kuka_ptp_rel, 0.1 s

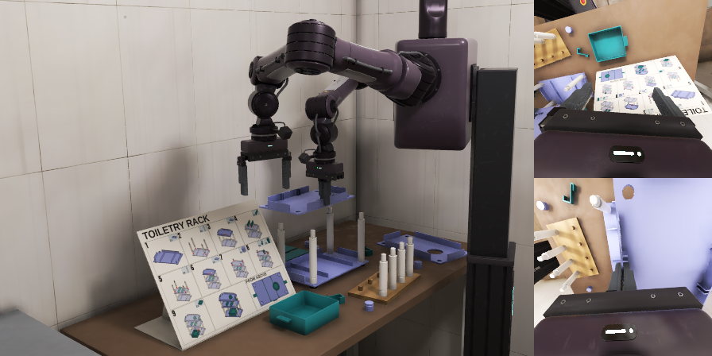R joints 90 30 -109 114 -72 -8 -77, 375 -87 234, -1 0 -100, 94 -34 -1, 2. L joints 122 60 -123 119 -78 11 109, 414 274 353, 0 0 -100, 59 81 0, 110. Torso joints 874. Base. Camera -183 1642 685, 39 -90 -20, -92 -39 -3

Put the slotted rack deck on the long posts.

R: PTP_REL {A1 -0.98, A2 -2.76, A3 0.13, A4 -2.02, A5 0.15, A6 -0.33, A7 0.82}
R: GRIP(0.0)
